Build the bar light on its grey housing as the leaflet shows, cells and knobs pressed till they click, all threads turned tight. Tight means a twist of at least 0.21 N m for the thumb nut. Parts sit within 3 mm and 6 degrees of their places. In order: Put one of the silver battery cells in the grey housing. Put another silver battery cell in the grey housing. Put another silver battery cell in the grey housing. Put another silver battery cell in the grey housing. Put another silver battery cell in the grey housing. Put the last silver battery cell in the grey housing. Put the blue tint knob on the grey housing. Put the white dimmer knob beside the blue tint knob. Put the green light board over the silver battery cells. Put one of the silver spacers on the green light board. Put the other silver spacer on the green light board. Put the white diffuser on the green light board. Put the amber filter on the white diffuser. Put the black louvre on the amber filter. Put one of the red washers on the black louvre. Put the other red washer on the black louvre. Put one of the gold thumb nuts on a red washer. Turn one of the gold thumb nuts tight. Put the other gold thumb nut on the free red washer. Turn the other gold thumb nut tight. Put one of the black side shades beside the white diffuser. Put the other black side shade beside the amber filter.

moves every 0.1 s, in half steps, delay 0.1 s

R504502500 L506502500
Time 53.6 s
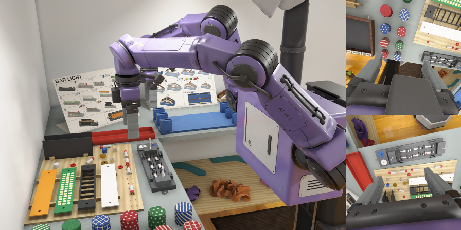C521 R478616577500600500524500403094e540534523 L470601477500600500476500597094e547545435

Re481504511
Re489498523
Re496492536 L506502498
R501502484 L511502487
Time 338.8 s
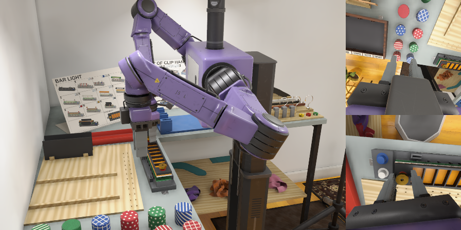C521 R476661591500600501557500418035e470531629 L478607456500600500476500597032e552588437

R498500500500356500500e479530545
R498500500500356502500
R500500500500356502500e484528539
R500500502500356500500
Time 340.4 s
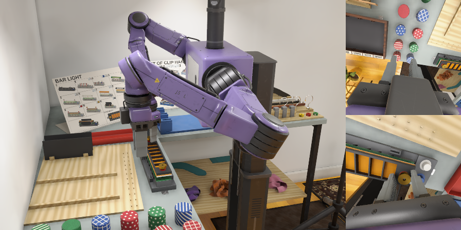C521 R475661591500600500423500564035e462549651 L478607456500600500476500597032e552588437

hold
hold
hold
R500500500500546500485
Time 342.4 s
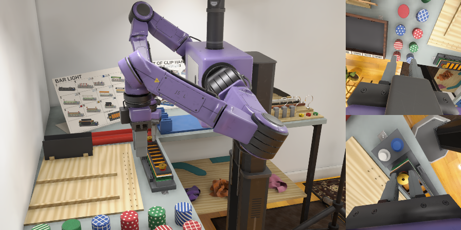C521 R475661591500600500596500471025e467536636 L478607456500600500476500597032e552588437

R504500498500640500500
R502500500500490500500
hold
hold
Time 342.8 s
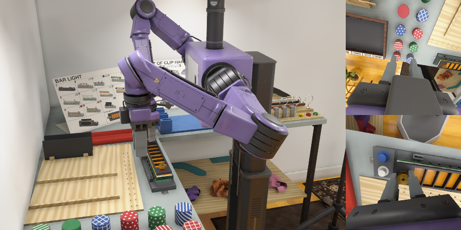C521 R475661591500600501557501418026e470532630 L478607456500600500476500597032e552588437

hold
hold
R500500498500508500490e498502504
R500500498500520500500
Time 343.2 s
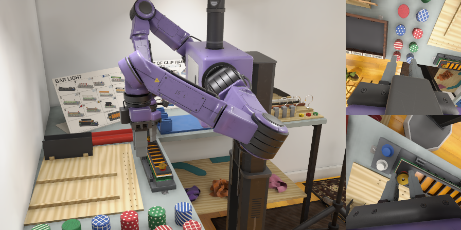C521 R475661591500600501578501438025e469533633 L478607456500600500476500597032e552588437

R500500498500530500500
R500500498500532500500
R500500498500524500500
hold
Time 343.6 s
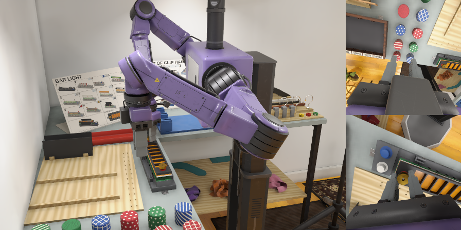C521 R475661591500600501570501428025e469533632 L478607456500600500476500597032e552588437

hold
hold
R502500498500514500500
R502500498500524500500
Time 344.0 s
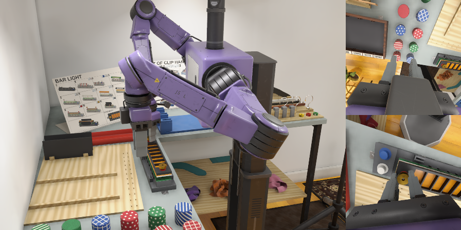C521 R475661591500600501566501425025e469533631 L478607456500600500476500597032e552588437

R502500498500532500500
R502500498498532500500e504494492
R500500498498526500500
hold
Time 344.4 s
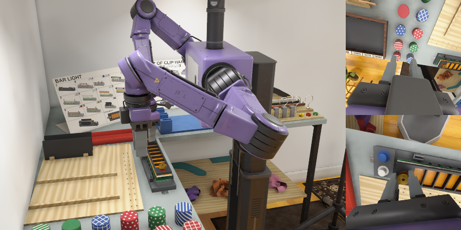C521 R475661591500600501553501415025e470532629 L478607456500600500476500597032e552588437

hold
hold
hold
R502500498500502500513
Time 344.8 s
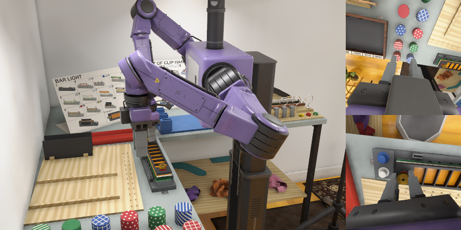C521 R475661591500600501550501413025e470531629 L478607456500600500476500597032e552588437

hold
hold
hold
R496488502
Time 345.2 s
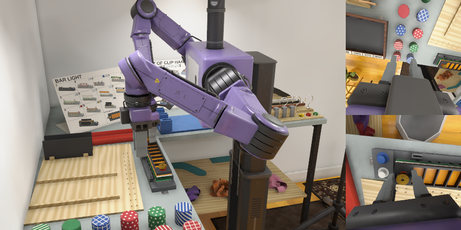C521 R475661591500600501549501413038e470531628 L478607456500600500476500597032e552588437

R490468501500502500500
R474450501500504500500
R454440499500506500500e518490577
R426444500500508500500e508504579
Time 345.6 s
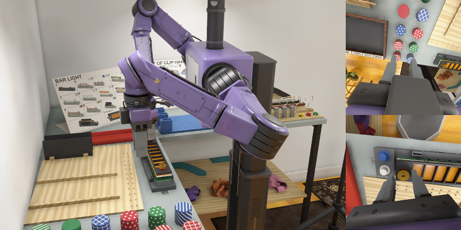C521 R474657591500600501549501413038e472529633 L478607456500600500476500597032e552588437

R402456499498510500500e496516568
R382472500500512500500e485528545
R374488499500514500500e476536527
R370498499500514500500e469542512
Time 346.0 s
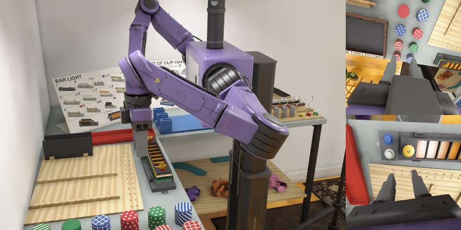C521 R459649591500600500544500410038e472531645 L478607456500600500476500597032e552588437

R370504499500514500500e466544502
R370508499500514500500e462546492
R370510501500516502500e463550486
R370512499500516502500e463552480
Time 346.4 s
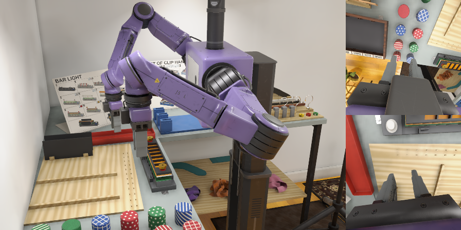C521 R435649590501600500535500406038e465541646 L478607456500600500476500597032e552588437

R370512499500514502500e463556476
R370510497500514502500e464558470
R372510497500514502500e464562464
R382510498500514502500
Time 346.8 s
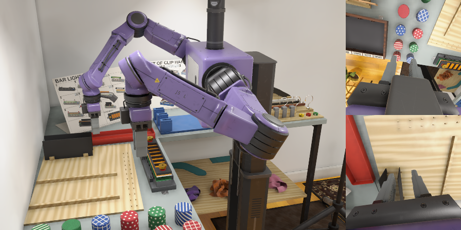C521 R416651590501600500528500404038e460548642 L478607456500600500476500597032e552588437

R402510499500510502500
R430506498500508502500
hold
R486500497
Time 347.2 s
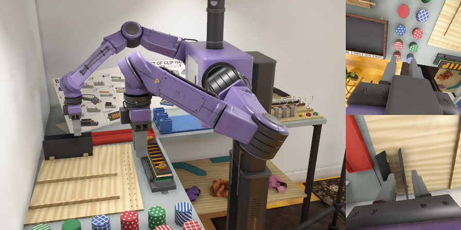C521 R397652590501600500521500402038e455558635 L478607456500600500476500597032e552588437

hold
hold
hold
R498518502500500500487
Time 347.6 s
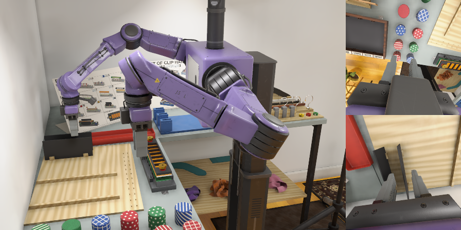C521 R396652589500600500521500402038e455559635 L478607456500600500476500597032e552588437

R496536504
R496552504500502500500
R498554502
R500546500
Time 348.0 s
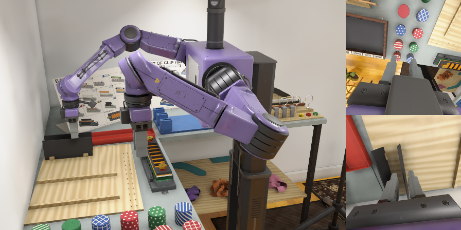C521 R396658590500600500520500402025e454563634 L478607456500600500476500597032e552588437

R500532500
R500516500
hold
hold
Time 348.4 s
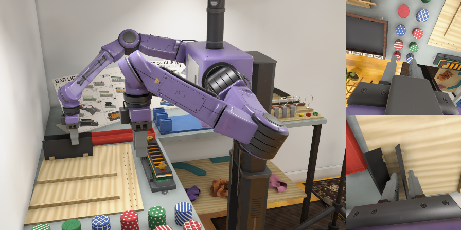C521 R396663590500600500520500402025e453565633 L478607456500600500476500597032e552588437

hold
R500500500500500500475
hold
hold
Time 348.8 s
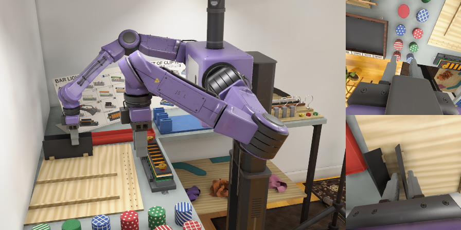C521 R396664590500600500520500402008e453565633 L478607456500600500476500597032e552588437

hold
R500498500
R500482500
R502462500498498500500e505480514
R516442497500492500500e511462523
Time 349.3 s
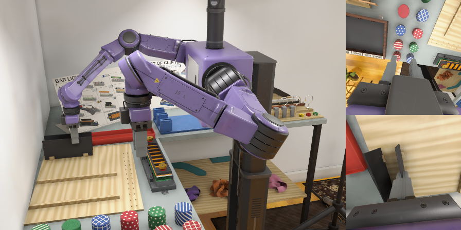C521 R396662590500600500520500402002e453565633 L478607456500600500476500597032e552588437

R534434494500482500500
R569438486500466500500
R597448481502454500500
R619458477502442498500e530436536
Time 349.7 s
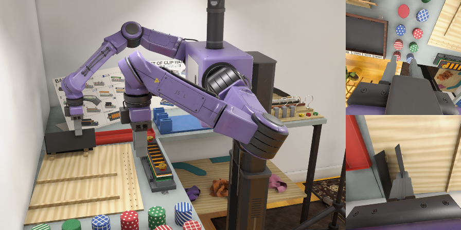C521 R403652588499600500532500405002e456557637 L478607456500600500476500597032e552587437

R630466475502436498500e530444534
R634468473502434498500e530452532
R636470473502434498500e529456524
R636470473504434498500e527460518
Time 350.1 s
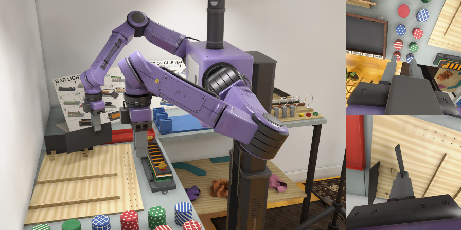C521 R426646584499600501566501425002e462545644 L478607456500600500476500597032e552588437

R636472475504434498500e525464511
R636472473504434498500e524468507
R636472475502434498500
R636470473502434496500
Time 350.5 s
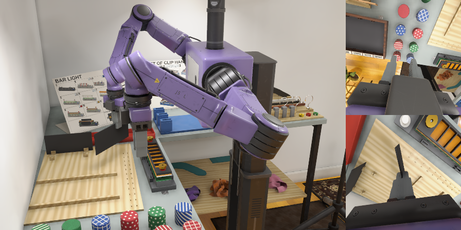C521 R446641580499600503587502451002e466540645 L478607456500600500476500597032e552588437

R636472475502434496500e515474489
R636474473504432496500e511478481
R634478473502434496500e508482472
R630488475502436496500e502488458
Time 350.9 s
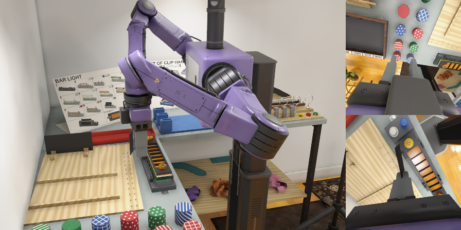C521 R469637576499600504599502487002e469535644 L478607456500600500476500597032e552587437

R619502477502442496500e497494448
R595526481502454498500e487506439
R567550488502466498500
R538568492
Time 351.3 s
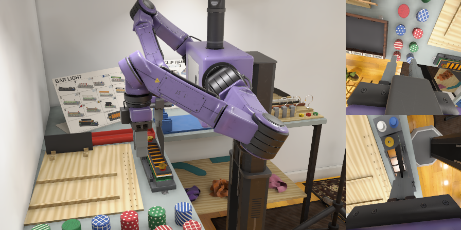C521 R487638572498600505598501519002e469533636 L478607456500600500476500597032e552588437

R516578497
R504574498
R502562500
R502538500e487522481
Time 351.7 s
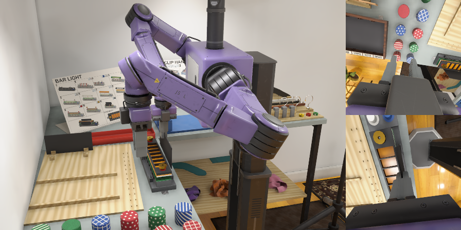C521 R490650572499600506597500524002e465538626 L478607456500600500476500597032e552588437

Re490514495
R500504500
hold
hold
